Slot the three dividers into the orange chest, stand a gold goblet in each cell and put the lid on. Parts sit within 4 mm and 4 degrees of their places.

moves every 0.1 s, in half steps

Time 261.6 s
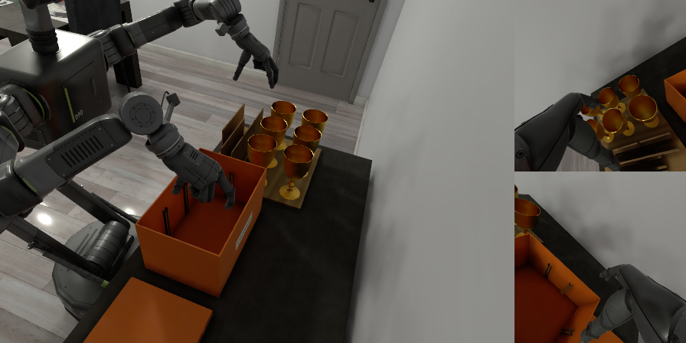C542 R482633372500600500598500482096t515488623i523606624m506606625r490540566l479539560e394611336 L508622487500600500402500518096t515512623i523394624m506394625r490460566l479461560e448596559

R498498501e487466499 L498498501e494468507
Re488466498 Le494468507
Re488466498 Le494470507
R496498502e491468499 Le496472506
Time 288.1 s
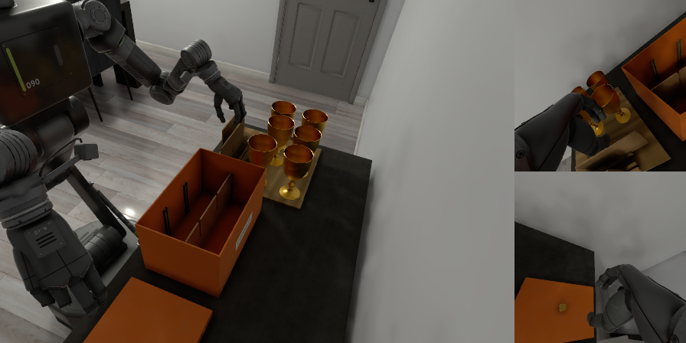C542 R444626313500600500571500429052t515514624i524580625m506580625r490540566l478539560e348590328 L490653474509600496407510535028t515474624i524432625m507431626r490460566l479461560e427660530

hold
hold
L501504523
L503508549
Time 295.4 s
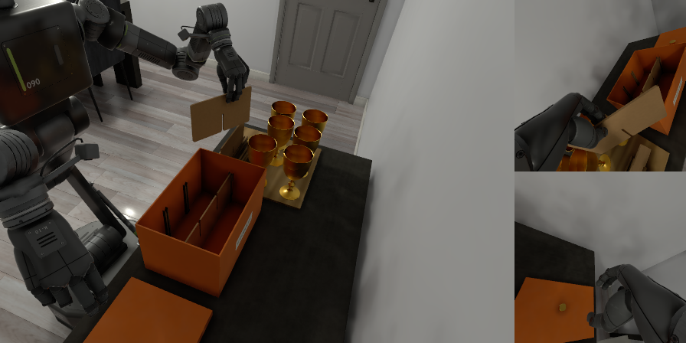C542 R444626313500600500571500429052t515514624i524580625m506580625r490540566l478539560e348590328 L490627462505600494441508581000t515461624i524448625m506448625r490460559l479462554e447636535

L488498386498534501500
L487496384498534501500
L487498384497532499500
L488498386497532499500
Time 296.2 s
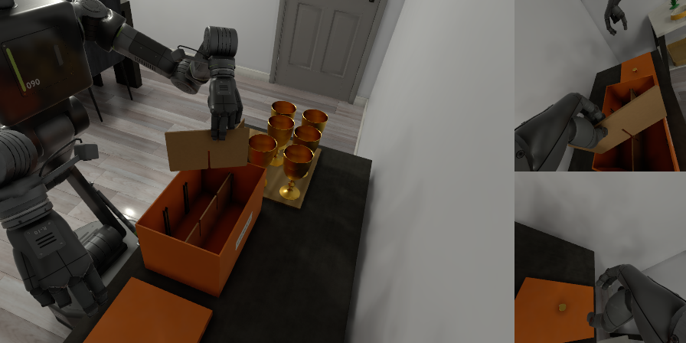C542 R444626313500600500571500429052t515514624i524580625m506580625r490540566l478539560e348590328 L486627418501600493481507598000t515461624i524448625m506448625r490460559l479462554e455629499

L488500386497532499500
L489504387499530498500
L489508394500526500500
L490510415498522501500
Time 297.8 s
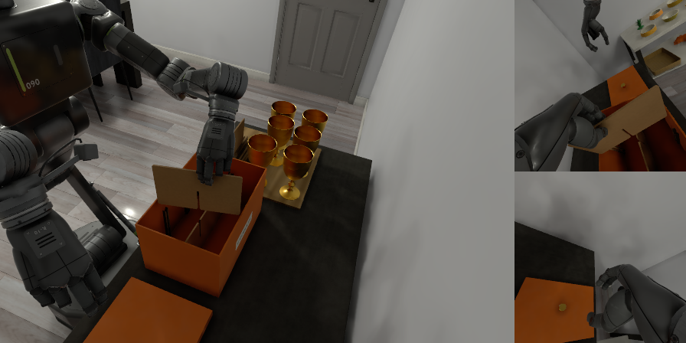C542 R444626313500600500571500429052t515514624i524580625m506580625r490540566l478539560e348590328 L483636387497600491513510599000t515461624i524448625m506448625r490460559l479462554e451620474

L498542494500528500500
L498538494500534500500
L497534497500530500500
L496530500500520500500e498484486
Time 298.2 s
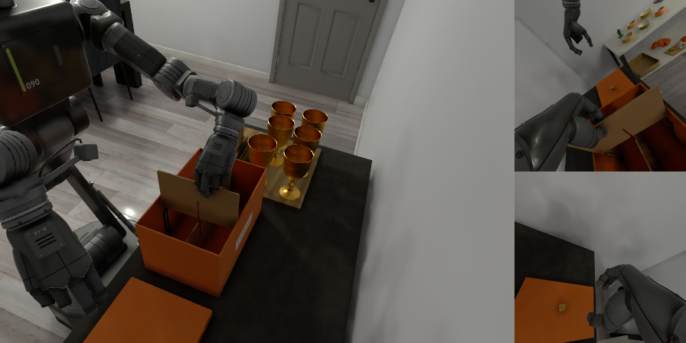C542 R444626313500600500571500429052t515514624i524580625m506580625r490540566l478539560e348590328 L482643386495600492530509595000t515461624i524448625m506448625r490460559l479462554e449618470

L497518503500510500500e502488495
hold
hold
L499498503
hold
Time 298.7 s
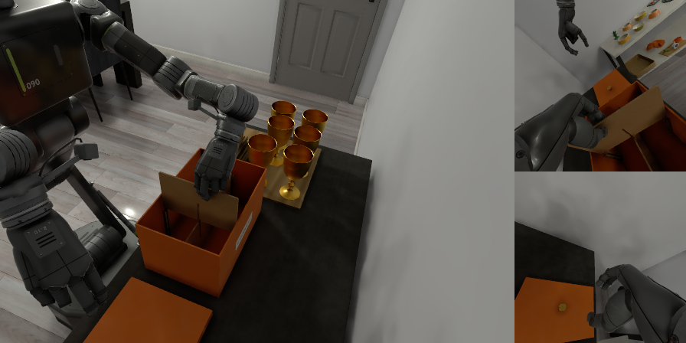C542 R444626313500600500571500429052t515514624i524580625m506580625r490540566l478539560e348590328 L482646386495600492535509593000t515461624i524448625m506448625r490460559l479462554e450617470

hold
L497508503
L497520503
L500532504
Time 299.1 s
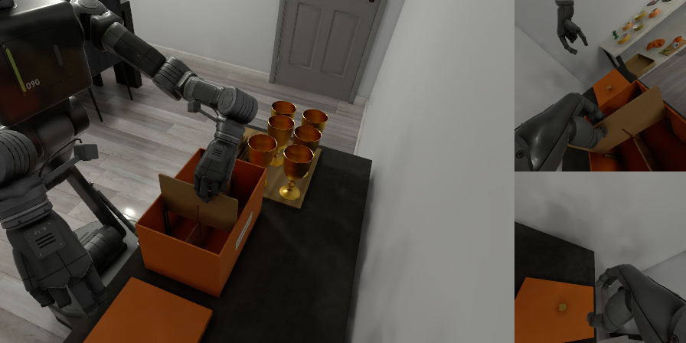C542 R444626313500600500571500429052t515514624i524580625m506580625r490540566l478539560e348590328 L482647385495600492535509593000t515461624i524448625m506448625r490460559l479462554e449618470

L500536504
L497546503
L497556503e497516503
L499562503e495512504
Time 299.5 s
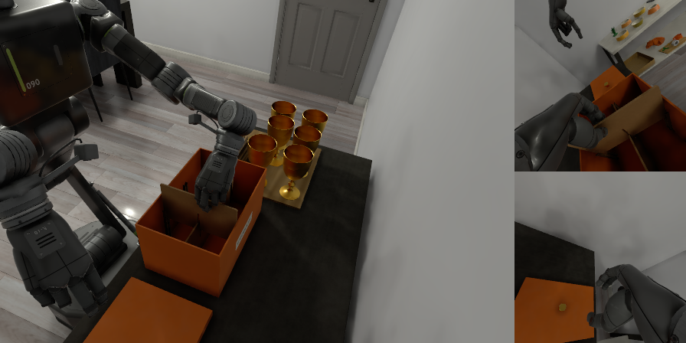C542 R444626313500600500571500429052t515514624i524580625m506580625r490540566l478539560e348590328 L482657385495600492535509593000t515461624i524448625m506448625r490460559l479462554e448621470

L500564504
L499564503
L497562503e493510494
L497558503e496504495
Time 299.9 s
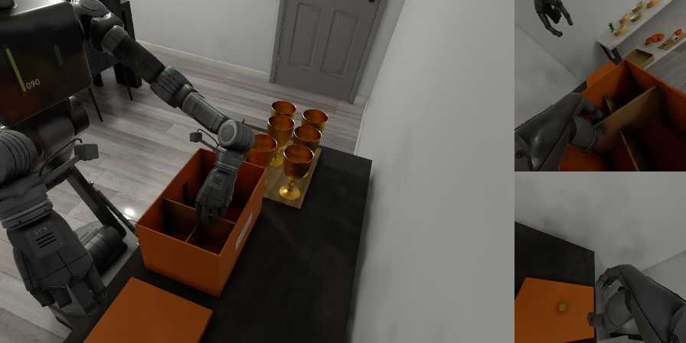C542 R444626313500600500571500429052t515514624i524580625m506580625r490540566l478539560e348590328 L482669386495600492534509593000t515461624i524448625m506448625r490460559l479462554e447624470

L497550503e494500492
L499540503e493498488
L499530503e491496489
L497518503
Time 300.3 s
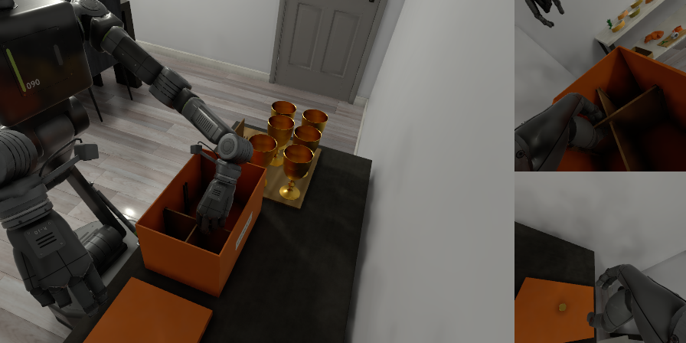C542 R444626313500600500571500429052t515514624i524580625m506580625r490540566l478539560e348590328 L482679386495600492534509593000t515461624i524448625m506448625r490460559l479462554e446625469

L497504503
hold
hold
L499498503t503480491i497510495m499511494
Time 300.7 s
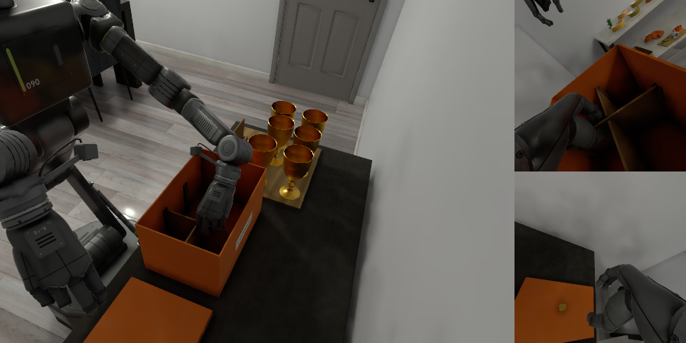C542 R444626313500600500571500429052t515514624i524580625m506580625r490540566l478539560e348590328 L482680386495600492534510593000t515461624i524449625m506448625r490460559l479462554e446624468

Lt500499500i500500501m500501500
Lt500501500i500499500m500499500
L498494505t500501500i500498500m500498500
L498472505t500501499i501496500m500498499e513492514
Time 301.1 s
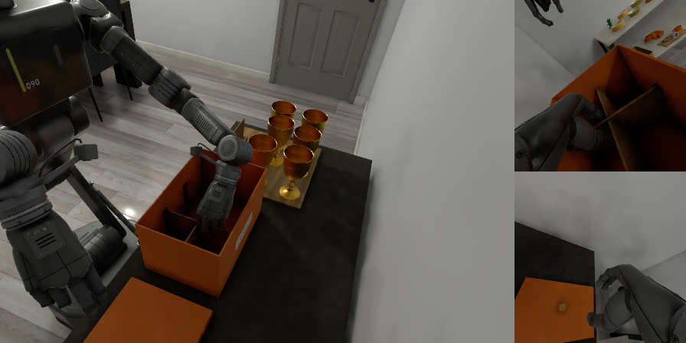C542 R444626313500600500571500429052t515514624i524580625m506580625r490540566l478539560e348590328 L482679386495600492534509593003t515464624i523446626m507446625r490460559l479462554e446624468

L497442503t500501499i500497499m500497499e520482522
L499408503t500507500i500492500m500491500r500500502l500500502
L498388505t500512501i500487500m500486501l500500503
L499378509498498501500t500509500r500499504
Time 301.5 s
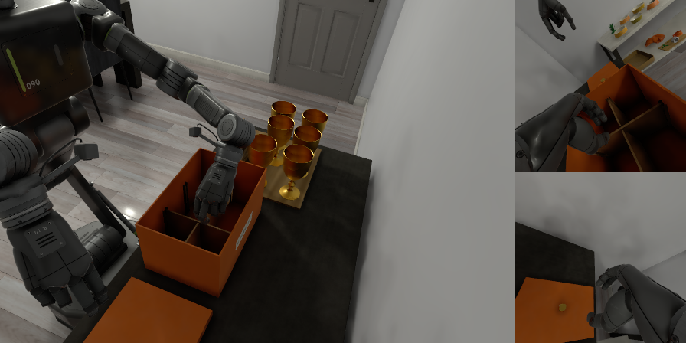C542 R444626313500600500571500429052t515514624i524580625m506580625r490540566l478539560e348590328 L482665386495600492535509593018t515470624i524438626m507438625r490460560l479462555e450620473

L500384520498492501500t500504500r500500504
L505408548500482500500r500500504l500500502
L507438577500470500500
L511470596500462500500
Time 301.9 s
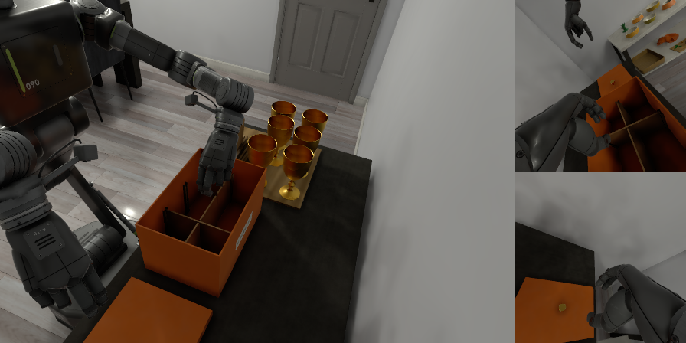C542 R444626313500600500571500429052t515514624i524580625m506580625r490540566l478539560e348590328 L483646393497600491523509597028t515474624i524432626m507431626r491460565l479462558e456617486

L509490601501460502500r500500501l500499501
L510496598501462502500
L510498598500460500500l500499501
L509498596500460500500
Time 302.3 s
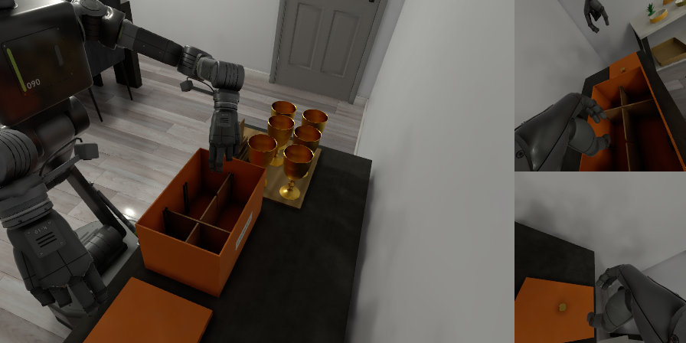C542 R444626313500600500571500429052t515514624i524580625m506580625r490540566l478539560e348590328 L486645415500600490493510599028t515474624i524432626m507431626r491460566l479461559e458623509

L510498598500460500500
L510500598501460502500
L510502600503460501500
L510506600502460499500
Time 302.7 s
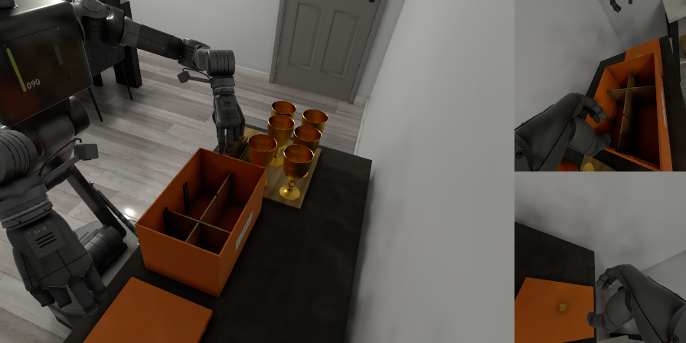C542 R444626313500600500571500429052t515514624i524580625m506580625r490540566l478539560e348590328 L488646435502600491466509594028t515474624i524432626m507431626r491460566l479461559e455624529

L512512599502460499500
L511520597500462500500
L511524596500462500500
L509528596500460500500
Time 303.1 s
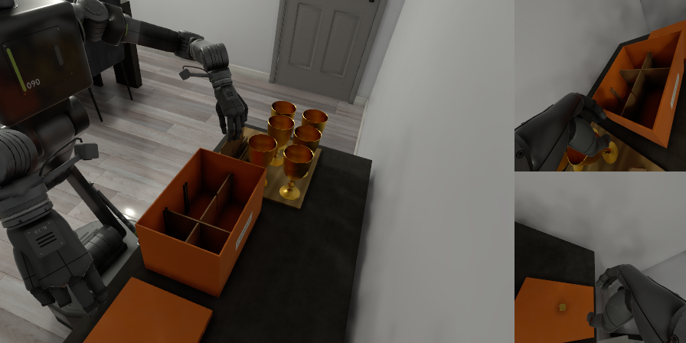C542 R444626313500600500571500429052t515514624i524580625m506580625r490540566l478539560e348590328 L491649451504600492445509583028t515474624i524432626m507431626r491460566l479461559e448624546

L509528596502460499500
L510530598503460501500
L511528597502460499500
L511528597500460500500
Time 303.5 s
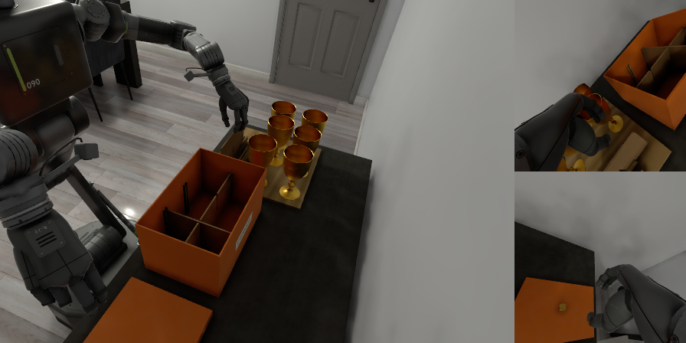C542 R444626313500600500571500429052t515514624i524580625m506580625r490540566l478539560e348590328 L493656473507600494422509562028t515474624i524432626m507431626r491460566l479461559e439621560

L511530597500460500500
L511530596502460499500
L509530592502462499500
L505532567500472500500
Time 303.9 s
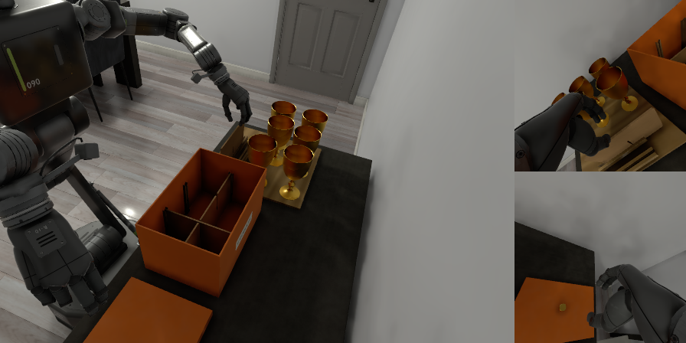C542 R444626314500600500571500429052t515514624i524580625m506580625r490540566l478539560e348590328 L495661489508600496410509542028t515474624i524432626m507431626r491460566l479461559e431615571

L503534542500484500500
L501524517
L500510504502498499500
hold
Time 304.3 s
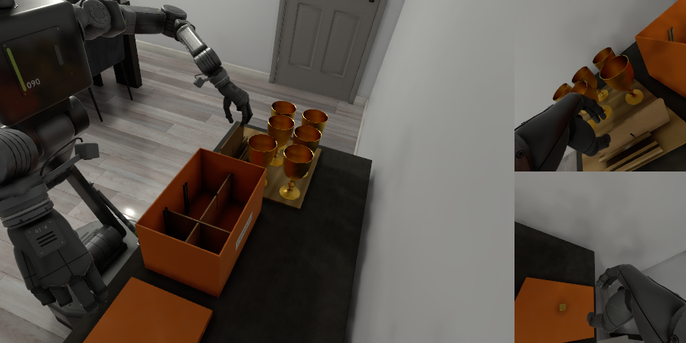C542 R444626314500600500571500429052t515514624i524580625m506580625r490540566l478539560e348590328 L496667495508600497407509535028t515474624i524432626m507431626r491460566l479461559e428613573

L497498499
hold
hold
L498522501t500498500i500504500m500504500e500502500
L498544501498498501500t500496500i500506500m500506500e502510495
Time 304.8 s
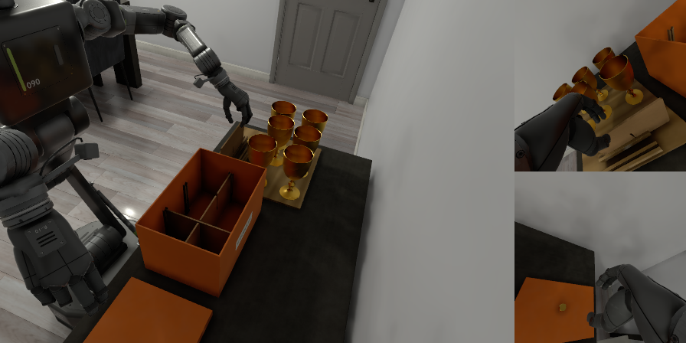C542 R444626314500600500571500429052t515514624i524580625m506580625r490540566l478539560e348590328 L496667495509600497407509535028t515474624i524432626m507432626r491460566l479461559e428613573

L496554500i500506500m500506500
L497544499t500496500i500506499m500506499
L498530501t500496500i500506499m500506499
L498516501i500505500m500505500
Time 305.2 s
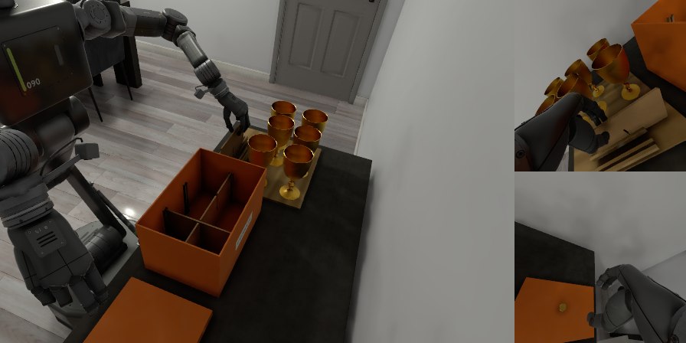C542 R444626314500600500571500429052t515514624i524580625m506580625r490540566l478539560e348590328 L496677495508600496406509534013t515469624i524441625m507440625r491460566l479461559e428617572

Lt500496500i500504500m500505500
L498500501t500496500i500504500m500505500
Lt500496500i500505500m500505500
Lt500496500i500504500m500504500
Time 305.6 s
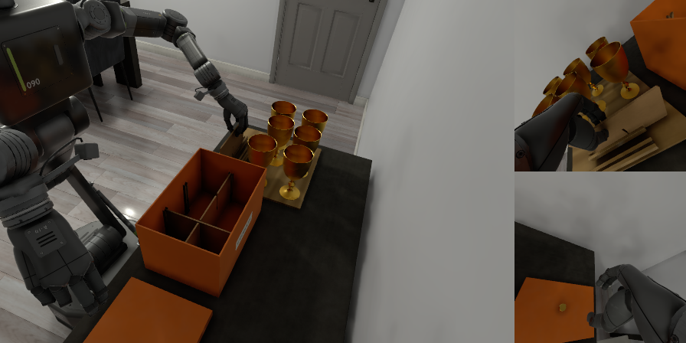C542 R444626314500600500571500429052t515514624i524580625m506580625r490540566l478539560e348590328 L496678495508600496406509534003t515465624i524446625m507447625r491460566l479461559e428617572

Lt500496500i500504500
Lt501492498i499503499m499504498
Lt503477490i497510495m499511493r499500497l500500498
Lt505464481i495516491m498517489l501500497
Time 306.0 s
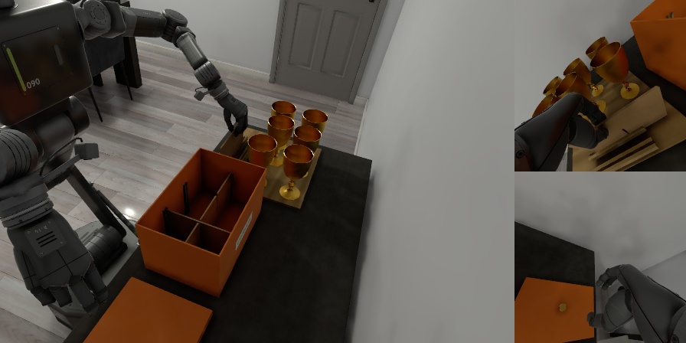C542 R444626314500600500571500429052t515514624i524580625m506580625r490540566l478539560e348590328 L496678495508600497406509534000t515462624i524448625m507448625r490460565l478461559e428617572

Lt505463478i495518490m497518488r500500497
Lt505462478i494519490m496519488r500500497l501499497
Lt505463479m497520488
Ll501501498
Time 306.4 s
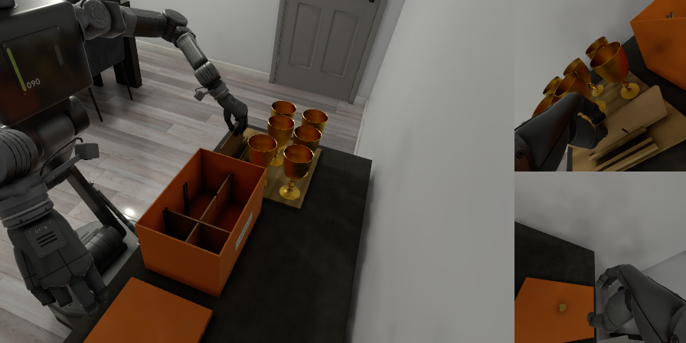C542 R444626314500600500571500429052t515514624i524580625m506580625r490540566l478539560e348590328 L496678495508600497406509534000t515461624i524448625m507448625r490460562l479460555e428617572

Lr500500499
hold
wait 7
L498476501
L498454501
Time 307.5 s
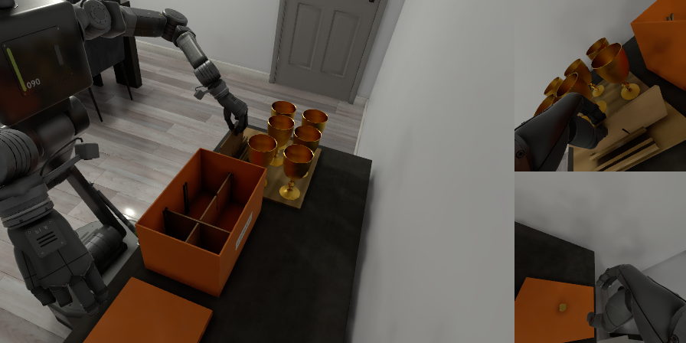C542 R444626314500600500571500429052t515514624i524580625m506580625r490540566l478539560e348590328 L496677495508600497406509534000t515461624i524449625m507449625r490460560l479461554e428617572

L498428501
L497412499
L498392494500502500500
L498384486501506502500
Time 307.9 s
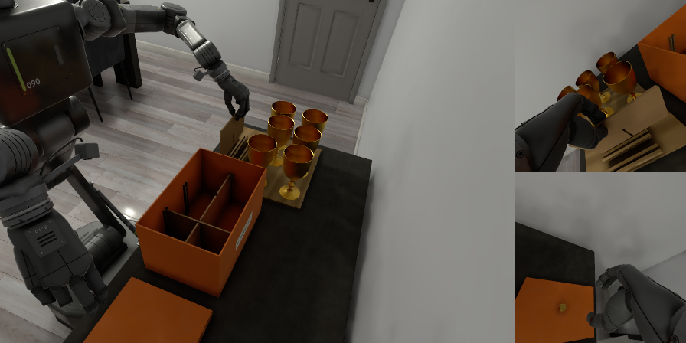C542 R444626314500600500571500429052t515514624i524580625m506580625r490540566l478539560e348590328 L496658494508600496407509535000t515461624i524449625m507449625r490460560l479461554e429611573

L497380473501514502500
L498384460500520500500
L497396442500528500500
L494410426500534500500
